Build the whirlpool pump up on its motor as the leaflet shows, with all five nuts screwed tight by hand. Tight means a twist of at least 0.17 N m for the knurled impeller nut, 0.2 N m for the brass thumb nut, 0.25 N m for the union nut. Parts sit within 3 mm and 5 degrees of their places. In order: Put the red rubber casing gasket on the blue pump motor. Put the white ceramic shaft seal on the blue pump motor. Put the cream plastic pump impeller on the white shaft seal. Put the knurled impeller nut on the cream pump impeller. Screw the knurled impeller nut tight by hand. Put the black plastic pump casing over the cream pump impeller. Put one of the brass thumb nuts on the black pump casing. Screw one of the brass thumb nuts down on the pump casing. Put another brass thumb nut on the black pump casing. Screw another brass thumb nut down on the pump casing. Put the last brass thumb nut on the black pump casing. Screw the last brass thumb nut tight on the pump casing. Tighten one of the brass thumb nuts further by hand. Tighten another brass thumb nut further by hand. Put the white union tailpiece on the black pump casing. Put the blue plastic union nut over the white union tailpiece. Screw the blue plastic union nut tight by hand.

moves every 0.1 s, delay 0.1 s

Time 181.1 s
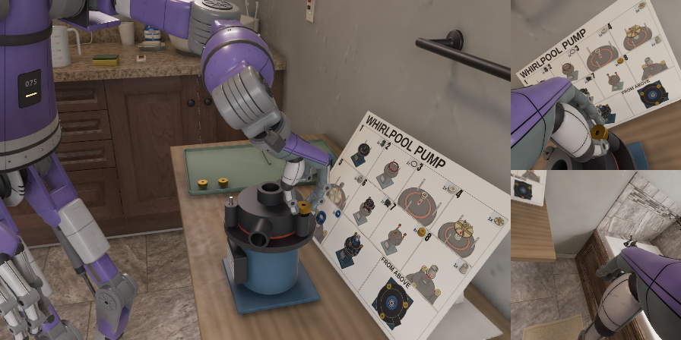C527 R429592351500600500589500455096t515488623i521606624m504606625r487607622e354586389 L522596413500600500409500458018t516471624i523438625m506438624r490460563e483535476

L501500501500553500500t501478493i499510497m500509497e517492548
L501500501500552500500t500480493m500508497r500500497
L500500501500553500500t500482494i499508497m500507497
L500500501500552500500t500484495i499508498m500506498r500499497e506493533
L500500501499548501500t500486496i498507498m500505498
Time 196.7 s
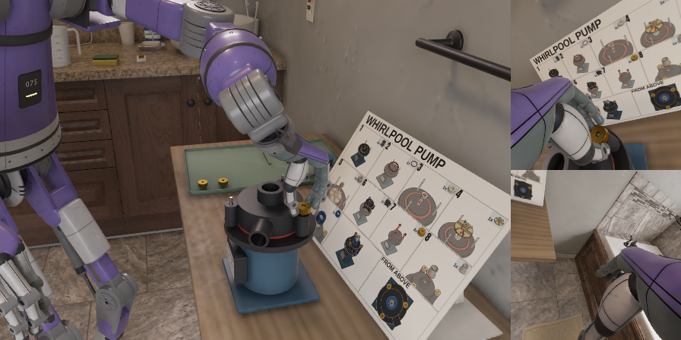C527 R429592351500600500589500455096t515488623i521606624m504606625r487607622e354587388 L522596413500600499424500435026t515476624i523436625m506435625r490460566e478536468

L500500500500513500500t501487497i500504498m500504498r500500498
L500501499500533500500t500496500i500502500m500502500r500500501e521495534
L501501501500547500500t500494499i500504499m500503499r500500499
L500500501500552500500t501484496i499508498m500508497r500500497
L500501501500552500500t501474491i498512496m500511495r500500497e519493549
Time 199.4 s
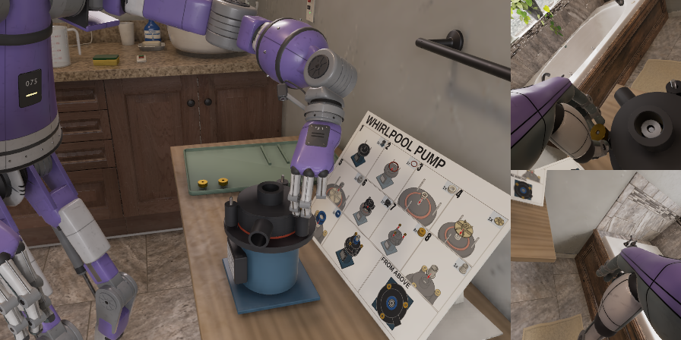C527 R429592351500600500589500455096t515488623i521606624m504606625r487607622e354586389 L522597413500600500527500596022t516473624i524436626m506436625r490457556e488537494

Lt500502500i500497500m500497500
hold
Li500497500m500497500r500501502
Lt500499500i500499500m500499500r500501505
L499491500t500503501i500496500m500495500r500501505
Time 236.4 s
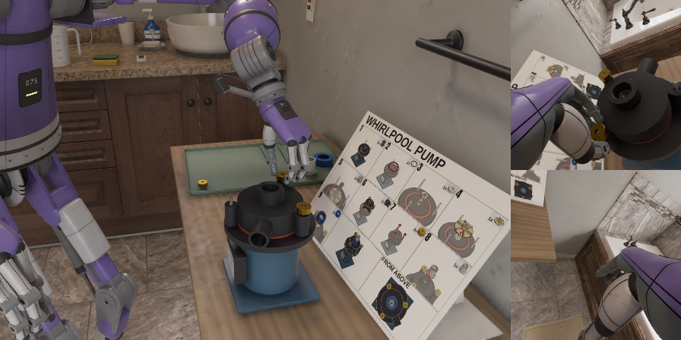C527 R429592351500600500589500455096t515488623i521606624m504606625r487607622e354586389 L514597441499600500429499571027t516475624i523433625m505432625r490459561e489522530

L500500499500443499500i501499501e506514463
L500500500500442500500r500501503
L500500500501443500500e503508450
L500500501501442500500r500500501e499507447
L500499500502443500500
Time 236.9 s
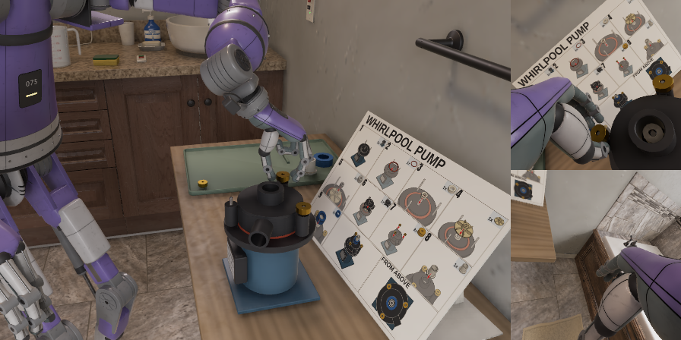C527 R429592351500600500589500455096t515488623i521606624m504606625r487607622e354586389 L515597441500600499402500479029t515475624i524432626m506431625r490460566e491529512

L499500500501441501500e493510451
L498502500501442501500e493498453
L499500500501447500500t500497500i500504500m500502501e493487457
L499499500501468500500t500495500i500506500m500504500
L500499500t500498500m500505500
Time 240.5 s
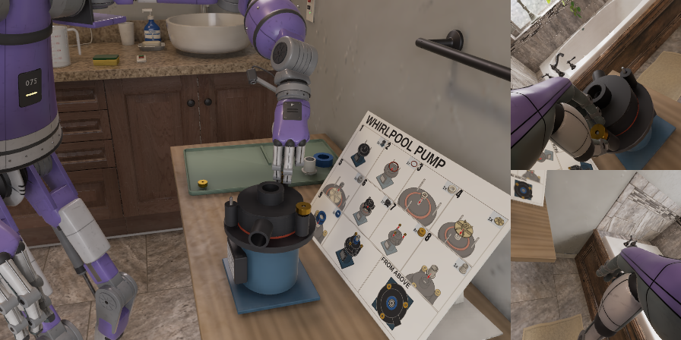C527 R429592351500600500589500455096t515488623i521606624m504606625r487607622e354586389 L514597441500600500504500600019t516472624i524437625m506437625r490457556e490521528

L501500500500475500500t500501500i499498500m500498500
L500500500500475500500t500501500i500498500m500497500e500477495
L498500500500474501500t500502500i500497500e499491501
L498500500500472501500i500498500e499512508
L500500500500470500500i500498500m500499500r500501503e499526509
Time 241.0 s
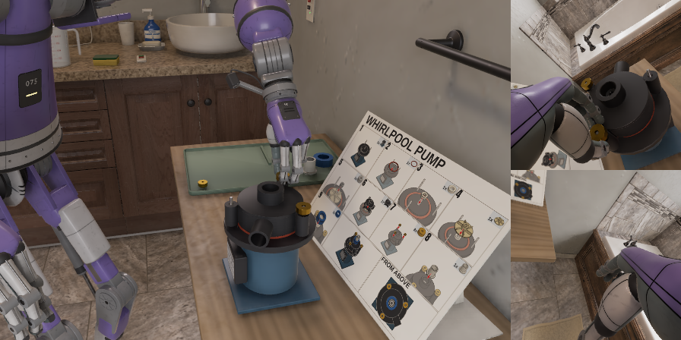C527 R429592351500600500589500455096t515488623i521606624m504606625r487607622e354586389 L514597441499600500462500592026t515474624i524434625m506433624r490457556e490512527

L502501500500469499500m500499500r500501505e499528506
L502499500500461499500i500499500r500501505
L501500500500451500500i500499500m500499501r500501505
L501499499500445499500r500502504e505513468
L501500499500442499500r500502504
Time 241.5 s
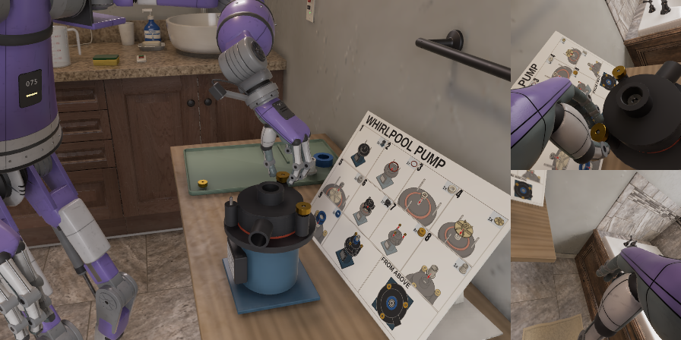C527 R429592351500600500589500455096t515488623i521606624m504606625r487607622e354586389 L514597441499600500411499546028t515475624i524432625m507432625r490459563e490524527

L501500500501442499500m500499500e503510452
L499502501501442500500e501508449
L499500500501442500500
L499500500501442500500e494511452
L499500500501442501500e492506453
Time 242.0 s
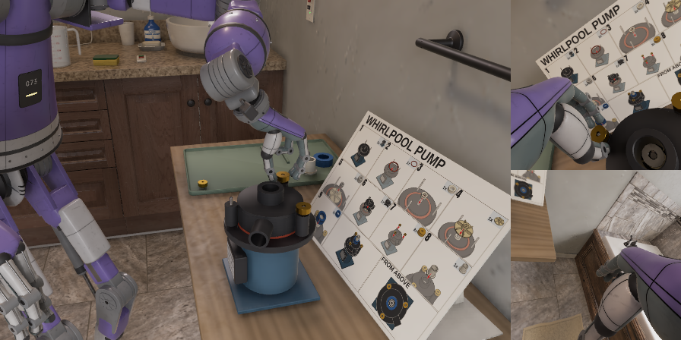C527 R429592351500600500589500455096t515488623i521606624m504606625r487607622e354586389 L515596442500600499414500449029t515476624i524432625m507431625r490460566e491529504

L498501500501442501500t500499500i500501500m500501500e491494453
L499500500501459501500t500495500i500505500m500505500e493490467
L500498499501481500500
L500500500500496500500t500498500i500505500m500505500
L500501501500501500500t500495498i500501499m500501499
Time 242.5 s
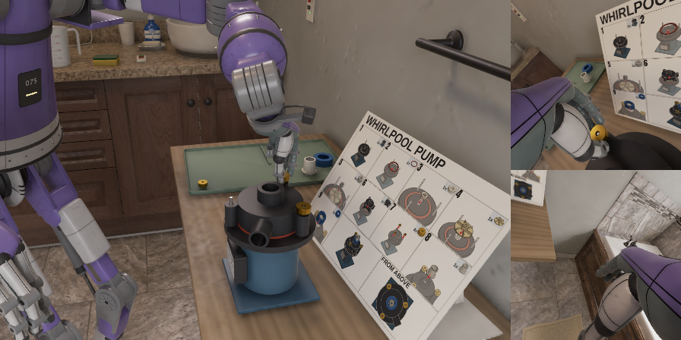C527 R429592351500600500589500455096t515488623i521606624m504606625r487607622e354586389 L514596441500600500466500406022t515473625i524436625m507435625r490460566e488528487

L500500500500517500500t501488497i499503499m500503498r500499498
L501500500500538500500i499503499r500500497e508488522
L501500501500552500500t501487496i499505498m499505498r500500497
L501500501500557500500t501484495i499507498m499507498r500500497e509481539
L501500501500558500500t501481494m500507497r500500497
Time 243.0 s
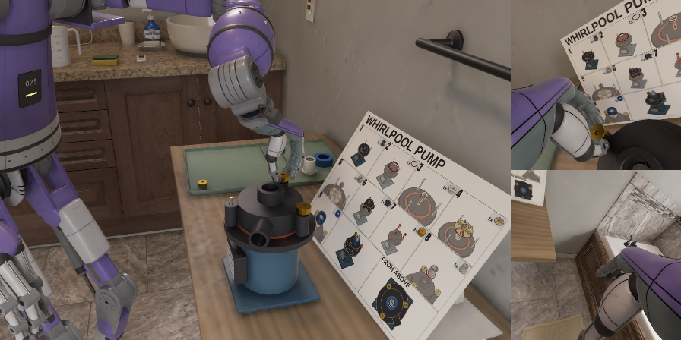C527 R429592351500600500589500455096t515488623i521606624m504606625r487607622e354586389 L514597441500600500422500437019t516471624i523437625m506437624r490460563e490525494

L501500501500558500500t500479493i499508497m500507497r500500497e504484546
L501500501500559500500t500478493i499508497m500507497r500499497
L501500501499558500500t500479493r500499497e499488548
L500500501499557500500
L500500501500558500500t499480493i499507498m500506497r500499498e495487537
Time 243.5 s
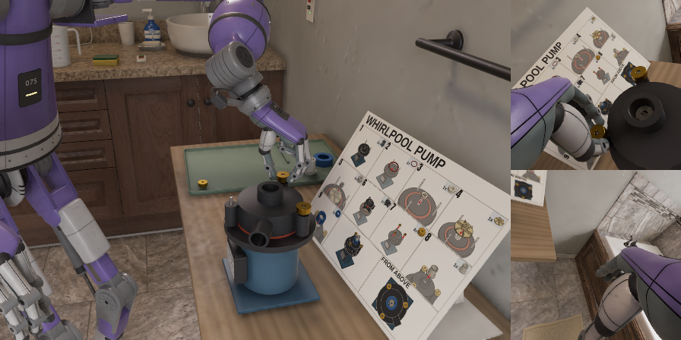C527 R429592351500600500589500455096t515488623i521606624m504606625r487607622e354586389 L514597441500600500406500533018t517470624i523438624m506438624r490459558e492518516

L501500501500550500500t499481494
L501500500499538500500
L501500500499529501500
L500500500500526501500e499478492
L501500500500525500500t499483494r500499499
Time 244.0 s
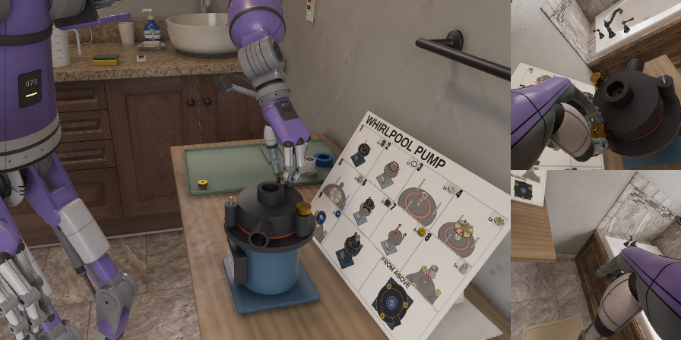C527 R429592351500600500589500455096t515488623i521606624m504606625r487607622e354587389 L514597441499600501451499587018t516469624i523437625m506436624r490458556e490511526

L502500500499523499500e500494495
L502500499499521500500
L501499499500520500500e501531513
L501499499500520500500
L501500500499519500500e499532508
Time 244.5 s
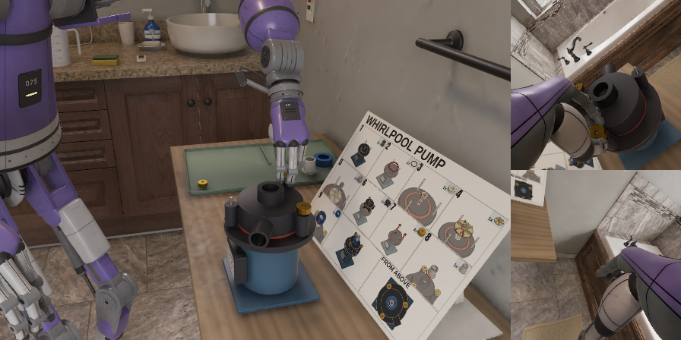C527 R429592351500600500589500455096t515488623i521606624m504606625r487607622e354586389 L514597441500600501488499599018t515470624i523438625m506436624r490457555e490512525

L501499500499516500500t500490497i499504499m500504499
Lt500499500i500501500m500501500
L501500499500498500500t500501500i500499500m500499500
L501500499500486500500t499501500i500498500m500498500
L501500500500478500500t499501500i500498500m500497500e501477498
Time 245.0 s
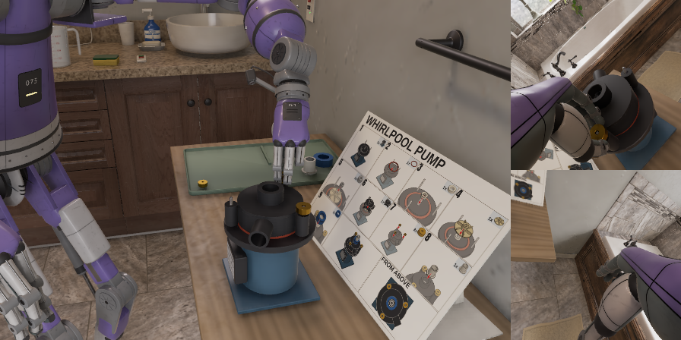C527 R429592351500600500589500455096t515488623i521606624m504606625r487607622e354586389 L514597441500600500501500600021t515472624i523437625m507435624r490457555e490521528

L500500500500475500500t500501500i500498500m500498500
L499500500500475500500e500483497
L499499500500474501500m500501500e499503504
L499501500500471501500t500501500r500500501e498520511
L501500500500469500500m500501500e498528510
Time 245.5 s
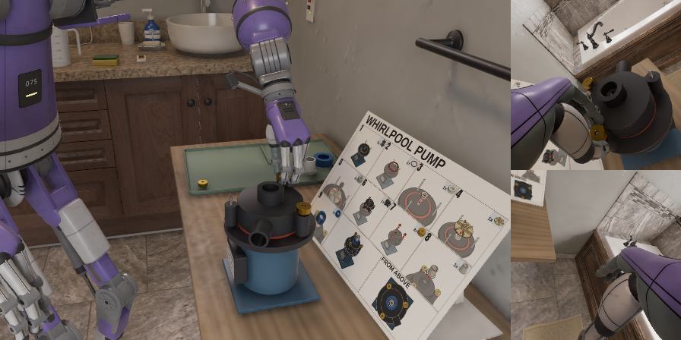C527 R429592351500600500589500455096t515488623i521606624m504606625r487607622e354586389 L514597441499600500458499591025t515473624i523434625m507434624r490457555e490513527

L502500500500467499500i500499500m500499500r500502504
L502500501500457499500r500502504
L501499500500448499500t500501500i500498500m500498500r500501505
L500499499500443499500m500498500r500501505e506513463
L500500499500441500500m500499501r500501505
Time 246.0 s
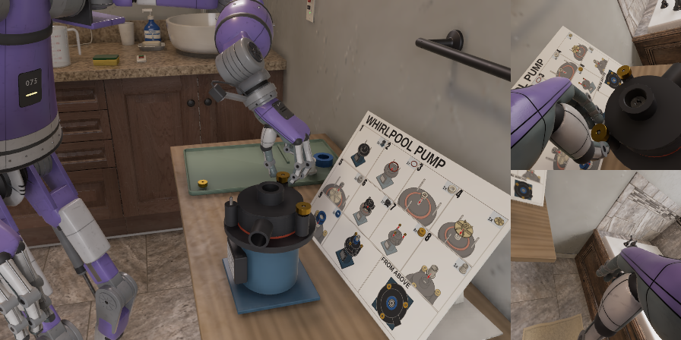C527 R429592351500600500589500455096t515488623i521606624m504606625r487607622e354586389 L515597442500600500408500539027t515475624i523433625m507432624r490459561e490524526

L500501500501441500500m500499501e502511450
L499501500501442500500r500500502e499507448
L499500500501442500500
L499501500501442500500e493512453
L498501500501441501500e492503453
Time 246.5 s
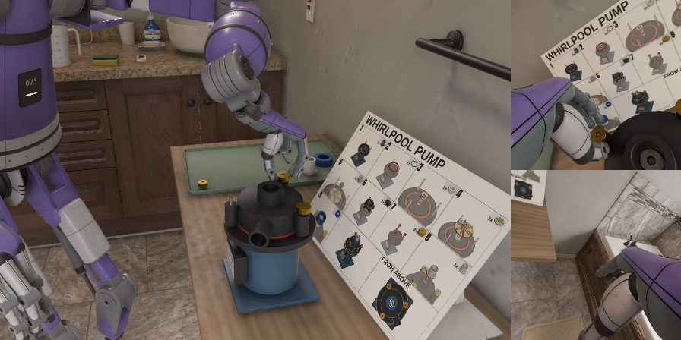C527 R429592351500600500589500455096t515488623i521606624m504606625r487607622e354586389 L515597442500600499418500443029t515475624i523432625m507431625r490460565e491530503

L498500500501447501500i500501500m500503500e492491457
L500499499501467501500i500503500m500505500
Lm500505500
Li500503500m500504500
L500499501500505500500t500501500i500503500
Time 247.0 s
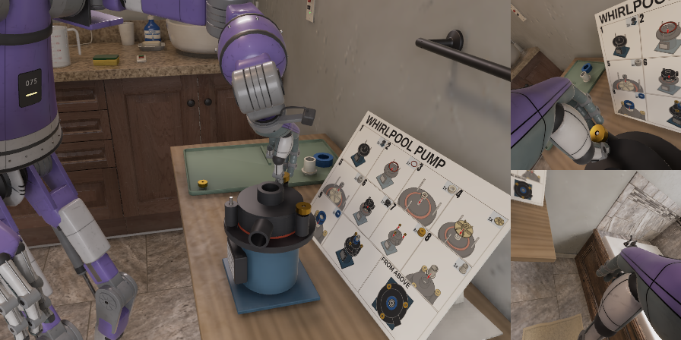C527 R429592351500600500589500455096t515488623i521606624m504606625r487607622e354586389 L514597441500600500465500406025t515475624i523435625m507436625r490460566e488529487

L500499500500524500500t500497500i500499500e506489514
L501500500500544500500t501488498i500503499m499505498r500500499
L500500500500555500500t502478494i499508498m499510496r500500497
L500500500500557500500t502473491i499512497m499513494e508483540
L500500500500557500500t501475491r500500497
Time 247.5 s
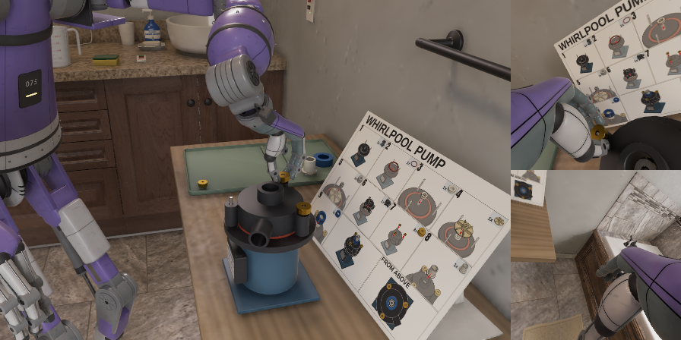C527 R429592351500600500589500455096t515488623i521606624m504606625r487607622e354587389 L514597441500600500417500444018t517471624i523438624m506438625r490460564e491525496

L500500501500557500500t500476492m500513495r500500497e503484546
L500500501499558500500t499478493i498509497m500512495
L500500500499559501500t499481494i498507498m500511496r500499497e497488548
L500501500500558501500t498484495i499506498m500509496
L500500501500554500500t498487496i499505498m500508497r500499497e495486529
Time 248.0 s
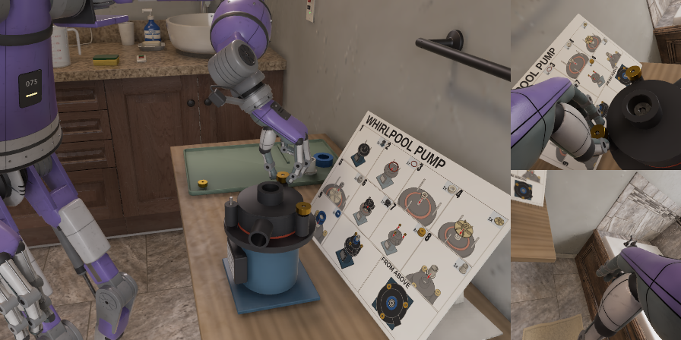C527 R429592351500600500589500455096t515488623i521606624m504606625r487607622e354587389 L514597441500600501409499541018t517471624i523438625m506438625r490459559e492518518

L500500501499544500500t497488497m500507497
L500501501499533501500t498490497i499505499r500499498
L500501500499528501500m500509497
L500501501500526501500r500499499
L501500501500524500500
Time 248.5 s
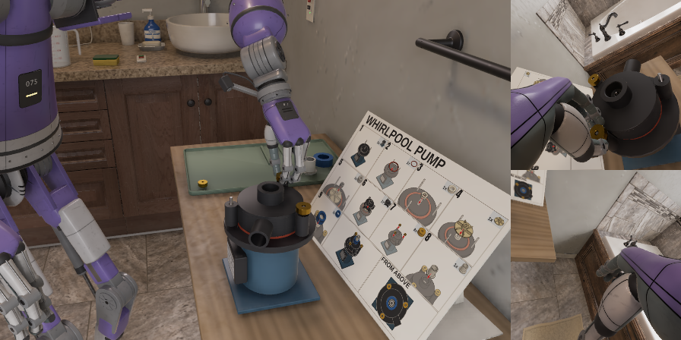C527 R429592351500600500589500455096t515488623i521606624m504606625r487607622e354587389 L514597441500600500456500590018t515471624i523438625m506437626r490458556e490510526

L502501500500521500500
L501501500500519500500e501524509
L501500501500520500500
L501500501500520500500t498489497i500503499m500507497e499534510
L501501501500519501500
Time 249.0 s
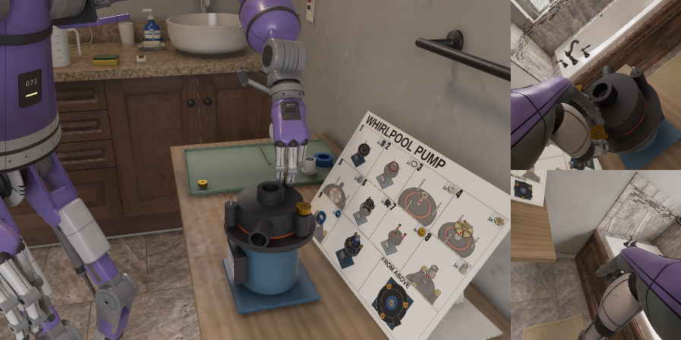C527 R429592351500600500589500455096t515488623i521606624m504606625r487607622e354586389 L514597441501600500492500600019t515472624i523438625m506438626r490457556e490514526

L501500501500512501500
L500501500500505500500t498491498i499503499m500507497
Lt498489498i499504499m500508497
L501500500500500500500t498491498i499503499m500507497
Lt498492498i500502499
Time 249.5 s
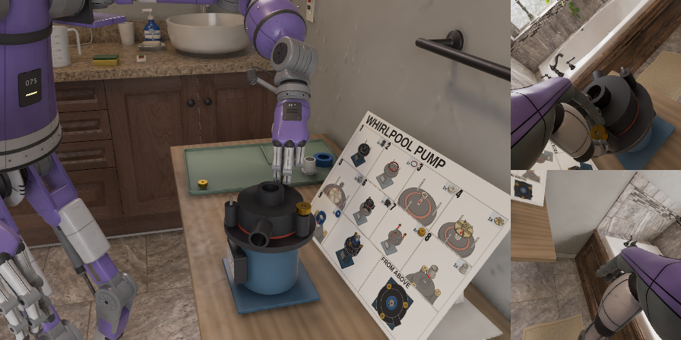C527 R429592351500600500589500455096t515488623i521606624m504606625r487607622e354586389 L514597441500600500506500600019t515472624i524438625m507438626r490457556e490521527

Lt498491497
Lt498493498m500505498
Lt499498500i500501500m500502500
Lt500501500i499500500m500499500
Lt500501500i499499500m500499500
Lt500502500i500498500m500498500
Lt500502500i500497500m500498500
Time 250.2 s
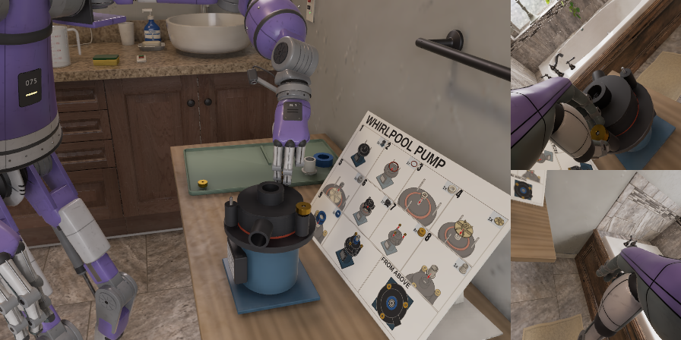C527 R429592351500600500589500455096t515488623i521606624m504606625r487607622e354586389 L514597441500600500506500600022t516474624i523437625m507436626r490457556e490521527

Lt500504500i500495500m500494499r500501502
Lt500502500r500501505
Lr500501505
Li500498500r500501506
L499498500t500502500i500496500m499497500r500501505
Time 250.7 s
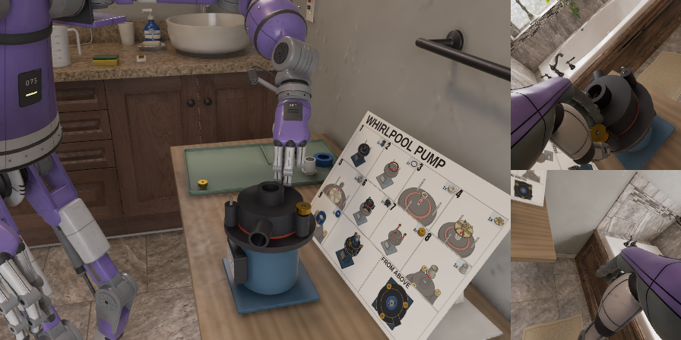C527 R429592351500600500589500455096t515488623i521606624m504606625r487607622e354586389 L514597441500600500506500600031t515477624i523431625m507430625r490458561e490521527

L499488500t500503500r500501504
L499478502500499500500m500498500
L496476509500495500500
L490484518500490500500
L483494528500485500500
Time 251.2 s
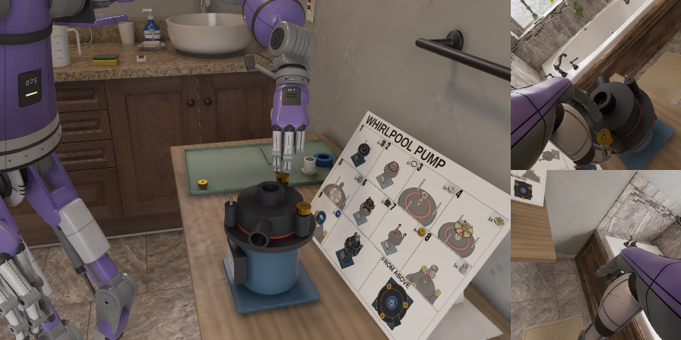C527 R429592351500600500589500455096t515488623i521606624m504606625r487607622e354586389 L513589443500600500501500600037t515479624i523428625m507427625r490460566e489518530

L478502535500482500500
L476509539500481501500
L476512538500481501500e479509542
L477515538500481501500e476518542
L478516537500481500500e475518537
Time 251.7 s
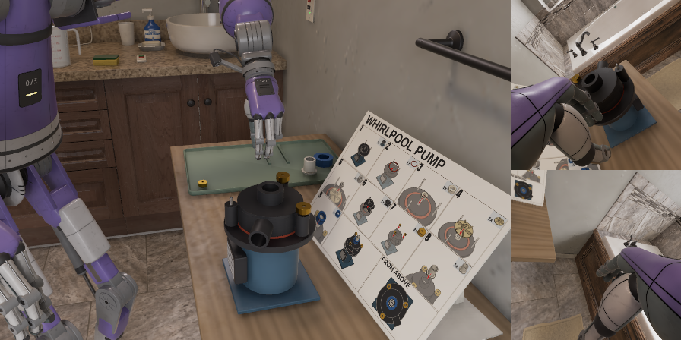C527 R429592351500600500589500455096t515488623i521606624m504606625r487607622e354586389 L502592461500600500470500595037t515479624i523428625m507427625r490460566e481514549

L479517536500481500500
L478519536501481500500
L478519537501481500500
L478519536500481500500
L478521536500481500500
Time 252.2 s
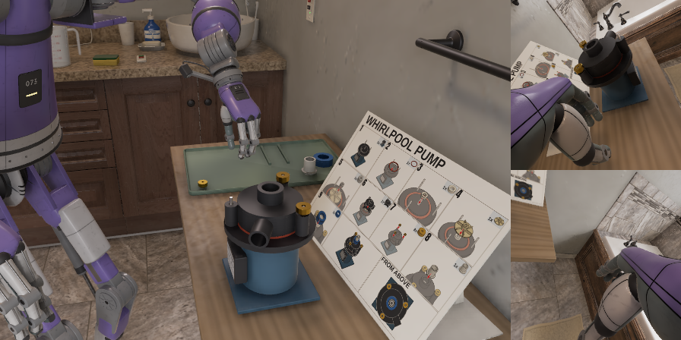C527 R429592351500600500589500455096t515488623i521606624m504606625r487607622e354586389 L490601480500600500440500580037t515479624i523428625m507427625r490460566e467522567

L479522535500481500500
L479523535500481500500
L479523535500481500500
L479524535500481500500
L480524534501481500500
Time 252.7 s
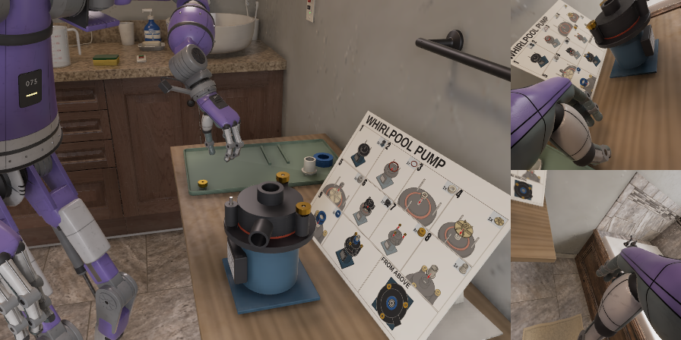C527 R429592351500600500589500455096t515488623i521606624m504606625r487607622e354586389 L479612498500600500417500556037t515479624i523428625m507427625r490460566e455524576

L480525533501481500500
L481527532500481500500
L482529530500482500500
L483530528500482500500e507515493
L487528520500484500500e508519492
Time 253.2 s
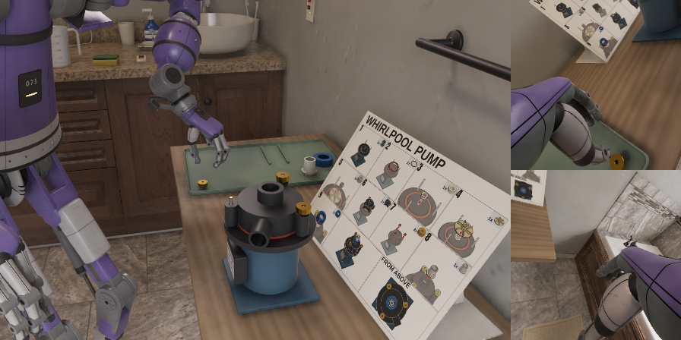C527 R429592351500600500589500455096t515488623i521606624m504606625r487607622e354586389 L469626514500600500403500526037t515479624i523428625m507427625r490460566e453526577

L491524512500488501500
L497514505500493500500
L500505502
L500501501501500500500
hold
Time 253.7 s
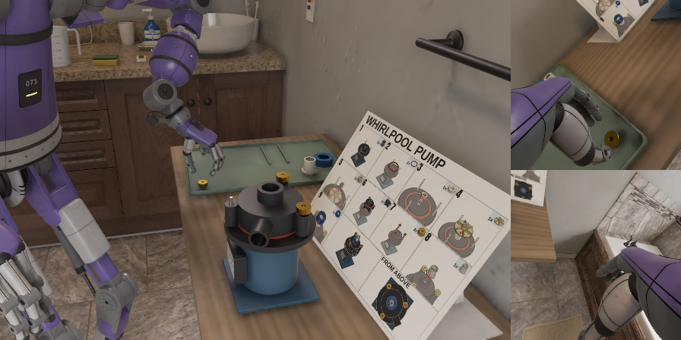C527 R429592351500600500589500455096t515488623i521606624m504606625r487607622e354586389 L467634519500600499401500511037t515479624i523428625m507427625r490460566e456533573

hold
L499507497500505500500
L498515495500509500500
L498521496
L499520498500503500500
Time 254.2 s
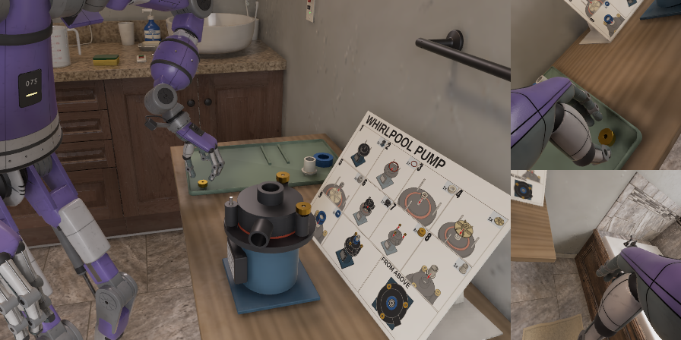C527 R429592351500600500589500455096t515488623i521606624m504606625r487607622e354586389 L466638518500600500402500519037t515479624i523428625m507427625r490460566e457535572

L499513499
L500505500
hold
Lt500496500i500501500m500502500
Lt500491500i500507500m500508500
